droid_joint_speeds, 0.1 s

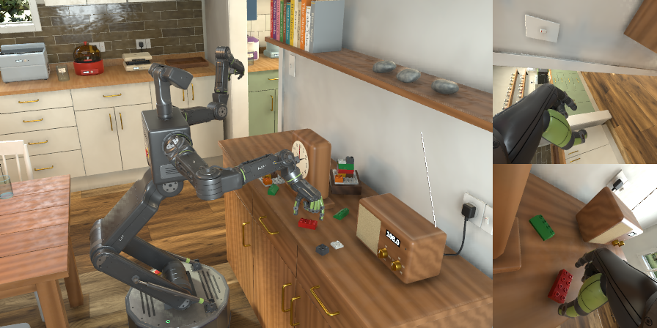R joints 124 86 -121 105 58 -78 60, 437 -537 51, -8 -8 -99, 75 -66 -1, 54, tips 15 0 125, 15 93 126, 6 43 74, -10 40 66, -22 40 59. L joints 79 24 12 87 -23 -115 -55, 481 539 304, -8 61 -79, -99 -12 1, 26, tips 15 -18 124, 15 -75 126, 7 -43 74, -10 -40 66, -22 -39 59. Torso joints 331. Base. Camera -191 -1800 888, 27 87 -41, 95 -31 -2

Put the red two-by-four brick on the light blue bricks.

[-0.17, -0.01, -0.07, 0.02, -0.10, 0.17, 0.15, 0.47, -0.004, 0.021, 0.001, 0.001, -0.023, 0.001, 0.000, 0.000, 0.000, 0.000, 0.000, 0.000, 0.000, 0.000, 0.000, 0.00, 0.00, 0.00, 0.00, 0.00, 0.00, 0.00, 0.73, 0.000, 0.000, 0.000, 0.000, 0.000, 0.000, 0.000, 0.000, 0.000, 0.000, 0.000, 0.000, 0.000, 0.000, 0.000, 0.000, 0.000, 0.000, 0.00]
